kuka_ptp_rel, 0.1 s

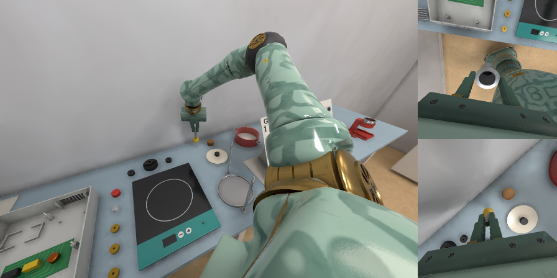R joints -36 129 11 83 131 -60 83, 522 -530 125, 12 -17 -98, -84 -54 -1, 10. L joints 131 38 -91 135 154 -104 93, 299 119 273, 0 0 -100, -57 -82 0, 52. Torso joints 289. Base. Head -56 37. Camera 134 -73 518, 44 -66 -61, -83 -56 0

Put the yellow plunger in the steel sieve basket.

R: PTP_REL {A1 2.16, A2 1.24, A3 0.87, A4 1.02, A5 1.49, A6 -2.87, A7 2.16}
R: GRIP(7.3)
L: PTP_REL {A1 0.12, A2 -0.08, A3 0.05, A4 -0.05, A5 0.14, A6 -0.02, A7 0.05}
L: GRIP(46.0)
